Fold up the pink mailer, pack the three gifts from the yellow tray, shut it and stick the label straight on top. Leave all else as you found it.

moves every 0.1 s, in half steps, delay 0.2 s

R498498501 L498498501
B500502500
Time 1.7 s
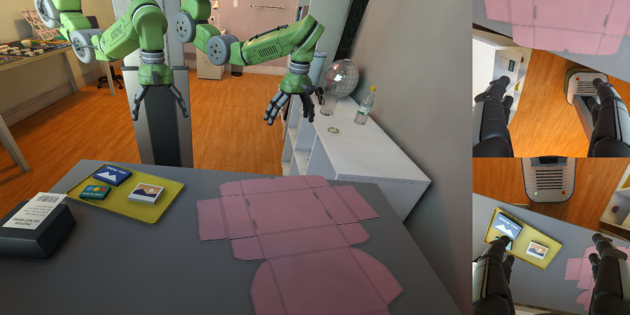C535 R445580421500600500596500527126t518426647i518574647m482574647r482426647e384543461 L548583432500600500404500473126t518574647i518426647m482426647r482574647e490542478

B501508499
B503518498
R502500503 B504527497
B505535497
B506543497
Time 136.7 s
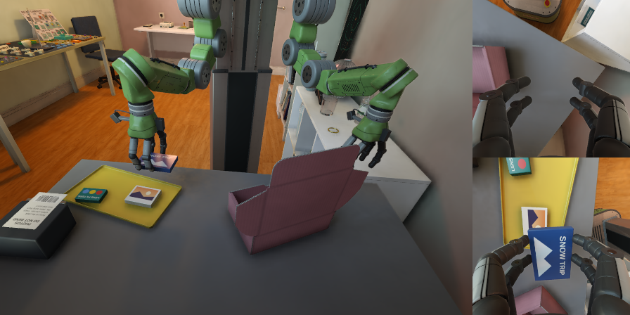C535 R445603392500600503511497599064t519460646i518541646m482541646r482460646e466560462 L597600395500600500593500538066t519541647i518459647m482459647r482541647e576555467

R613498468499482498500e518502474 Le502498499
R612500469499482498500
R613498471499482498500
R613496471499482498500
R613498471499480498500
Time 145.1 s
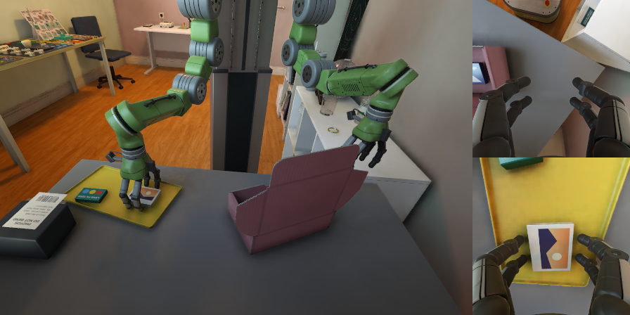C535 R435631383500600500520500598083t519450646i518550646m482549646r482450646e462572455 L597600395500600500593500538066t519541647i518459647m482459647r482541647e576555467

Rt500508500i500495500m500495500r500505500
Rt500499500
Rt500504500i500492500m500492500r500507500
Rt500509499i500484498m500485498r500514498
Rt500513498i500481497m500481497r500519497
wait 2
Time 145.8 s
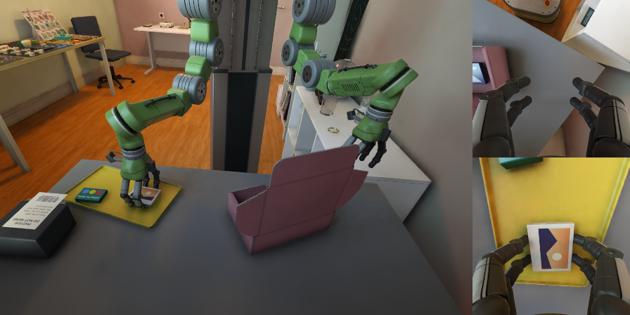C535 R435631383500600500520500598063t519460647i518540646m482540647r482460647e462572455 L597600395500600500593500538066t519541647i518459647m482459647r482541647e576555467

R501458502
R501418502
R502394499
R508398501502498499500
R535412496502492499500
R567434493500488500500e516472495
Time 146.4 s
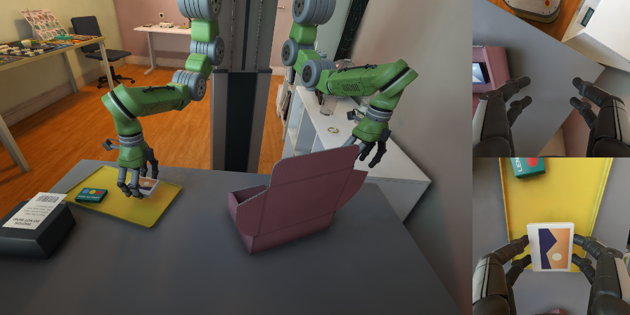C535 R435618383500600500520500598063t519460646i518540646m482539646r482460646e462567455 L597600395500600500593500538066t519541647i518459647m482459647r482541647e576555467

R593462488500484500500e523486498
R608484487502482499500e525494496
R612496486502482499500 Le500506497
R612498486502482499500
R611498485499482498500
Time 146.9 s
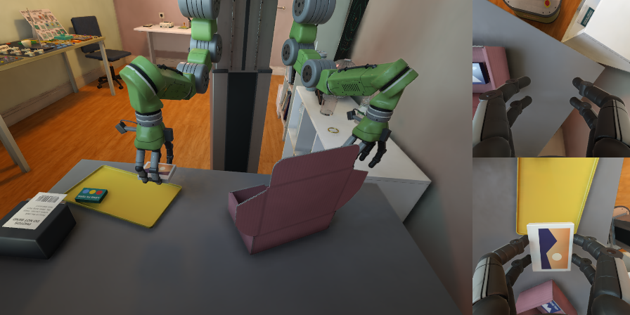C535 R453604380499600500510500600063t519460646i518540646m482539646r482460646e466561454 L597600395500600500593500538066t519541647i518459647m482459647r482541647e576555467

R611496485499482498500
R612498486499480498500
R612498486500480497500
R612498486500482497500
R612498486499482498500
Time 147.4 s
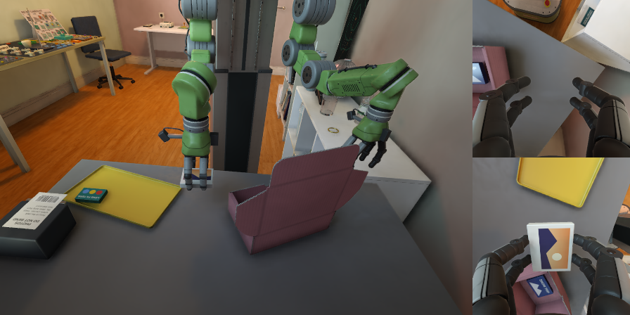C535 R481604376499600500493500600063t519460646i518540646m482539646r482460646e473560450 L597600395500600500593500538066t519541647i518459647m482459647r482541647e576556467

R610498487499482498500
R610498487499482498500
R609496486499482498500
R611498485499480498500
R609500486499482498500
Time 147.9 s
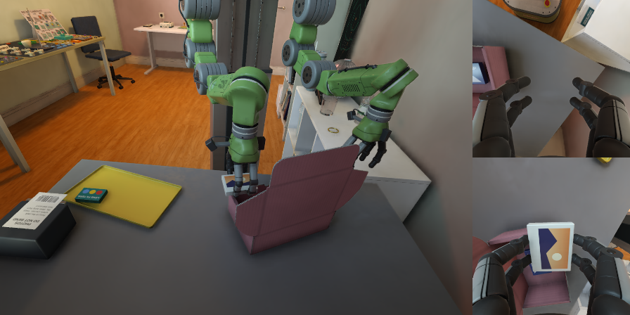C535 R510604372499600500477499597063t519460646i518540646m482539646r482460646e483557442 L597600395500600500593500538066t519541647i518459647m482459647r482541647e576556467

R600510487499484498500
R568536491499488498500
R535562496
R507580500499498498500
R498580501
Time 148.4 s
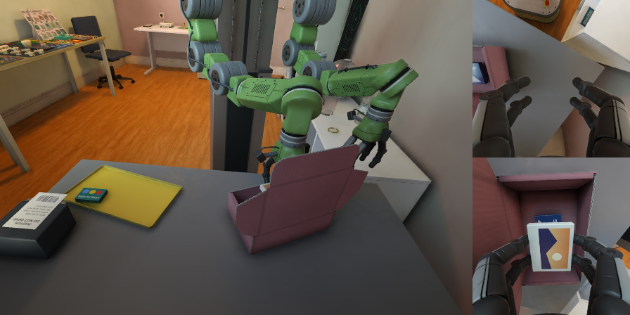C535 R536607368499600500463499593063t519460646i518540646m482539646r482460646e497554433 L597600395500600500593500538066t519541647i518459647m482459647r482541647e576556467

R494568502
R496552501
R496530501
hold
hold
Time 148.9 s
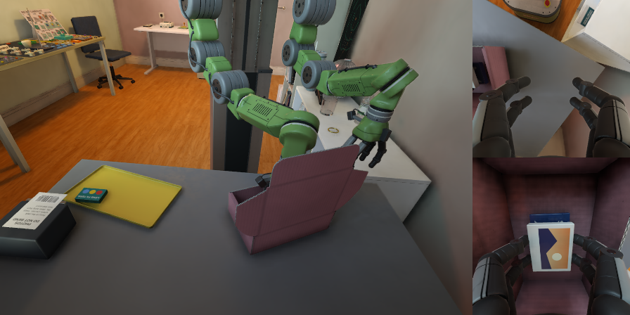C535 R537625367499600500462499592063t519460646i518540646m482539646r482460646e497561433 L597600395500600500593500538066t519541647i518459647m482459647r482541647e576556467

hold
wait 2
R497500502
R496500501
hold
hold
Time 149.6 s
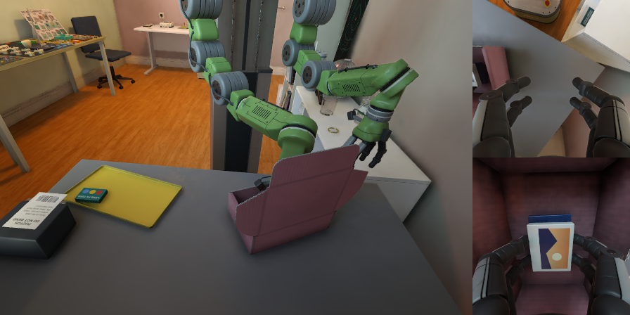C535 R537627367500600500462500593063t519460646i518540646m482539646r482460646e497561434 L597600395500600500593500538066t519541647i518459647m482459647r482541647e576556467

hold
R500500503t500506499i500491499m500491499r500509499
R500502503t500499500i500499500m500499500r500501500
Ri500501500m500501500r500499500
Rt500499500i500502500m500502500r500499500
Rt500498500i500502500m500502500r500498500
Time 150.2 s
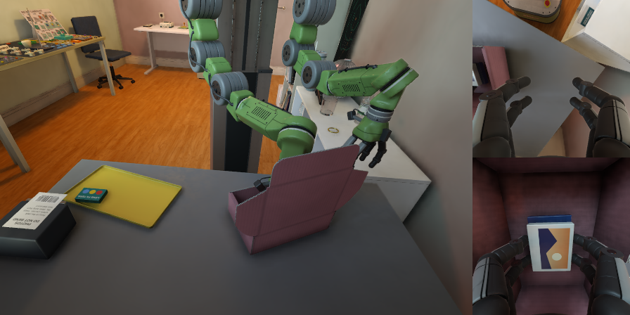C535 R537628367500600500462500593065t519459646i518540646m482540646r482459646e497562434 L597600395500600500593500538066t519541647i518459647m482459647r482541647e576556467

R498492501t500497500i500503500m500503500r500497500
R498454501t500492500i500508500m500508500r500492500
R497412502
R490390503500504500500
R474398505500510500500
R439434505502524499500
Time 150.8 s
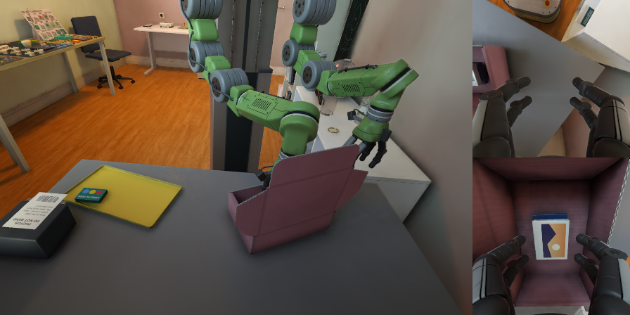C535 R536616367500600500462500593081t519451646i518548647m482548647r482452647e496559434 L597600395500600500593500538066t519541647i518459647m482459647r482541647e576556467

R407472509502538499500
R388496511503546500500
R384500512501546502500
R384502512501546502500
R385504513501546502500
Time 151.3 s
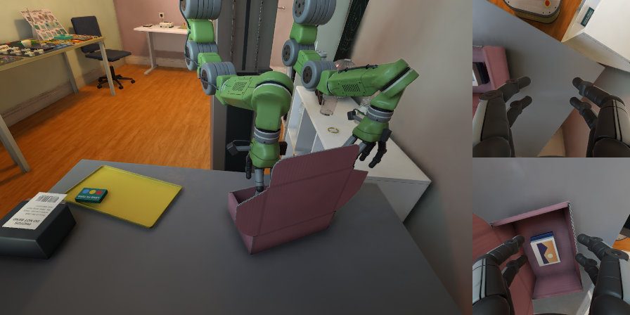C535 R517605369501600500489500599083t519450646i518550646m482550646r482451646e488556439 L597600395500600500593500538066t519541647i518459647m482459647r482541647e576556467

R387504512501548502500
R387504512501548502500
R388502511500546500500
R387504512500546500500
R387502512501546502500
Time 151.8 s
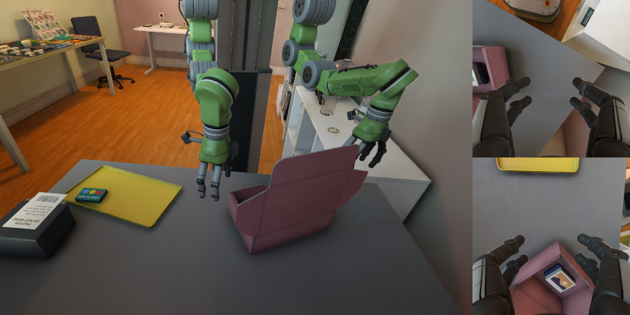C535 R488606373500600500530500595083t519450646i518550646m482550646r482451646e476558447 L597600395500600500593500538066t519541647i518459647m482459647r482541647e576556467

R388502514501546502500
R390504513500546503500
R388504511500546503500
R388502511501546502500
R390502513501546502500
